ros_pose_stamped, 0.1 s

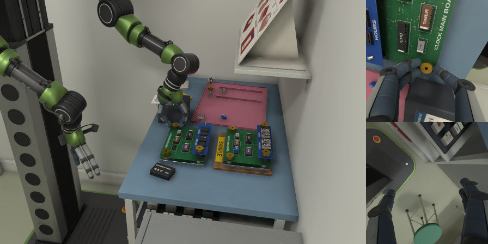R 147 -205 783, 26 -13 -96, 70 -65 28, 126, tips 0 -75 146, 12 74 147, -12 74 147. L 411 23 848, 16 2 -99, -98 -9 -16, 23, tips 0 21 145, 12 -20 147, -12 -19 146. Base. Camera 600 -1062 1503, -13 85 -51, 99 15 2
right_pose: {position: {x: 0.1468, y: -0.2052, z: 0.7827}, orientation: {x: 0.904, y: 0.401, z: 0.092, w: 0.113}}
right_gripper: {position: 0.1261}
right_thumb: {thumb_x: 0.0000, thumb_y: -0.0749, thumb_z: 0.1456}
right_index: {index_x: 0.0115, index_y: 0.0737, index_z: 0.1467}
right_middle: {middle_x: -0.0115, middle_y: 0.0737, middle_z: 0.1467}
left_pose: {position: {x: 0.4107, y: 0.0233, z: 0.8479}, orientation: {x: -0.737, y: 0.672, z: -0.050, w: 0.062}}
left_gripper: {position: 0.0230}
left_thumb: {thumb_x: 0.0000, thumb_y: 0.0207, thumb_z: 0.1452}
left_index: {index_x: 0.0115, index_y: -0.0196, index_z: 0.1466}
left_middle: {middle_x: -0.0115, middle_y: -0.0191, middle_z: 0.1461}
base: {forward: 0.0000, left: 0.0000, turn_left: 0.000}

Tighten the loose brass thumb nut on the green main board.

right_pose: {position: {x: 0.1465, y: -0.2050, z: 0.7828}, orientation: {x: 0.904, y: 0.401, z: 0.092, w: 0.113}}
right_index: {index_x: 0.0115, index_y: 0.0736, index_z: 0.1467}
right_middle: {middle_x: -0.0115, middle_y: 0.0736, middle_z: 0.1467}
left_pose: {position: {x: 0.4112, y: 0.0225, z: 0.8485}, orientation: {x: -0.895, y: 0.439, z: -0.031, w: 0.073}}
left_gripper: {position: 0.0241}
left_thumb: {thumb_x: 0.0000, thumb_y: 0.0212, thumb_z: 0.1453}
left_index: {index_x: 0.0115, index_y: -0.0207, index_z: 0.1466}
left_middle: {middle_x: -0.0115, middle_y: -0.0197, middle_z: 0.1461}
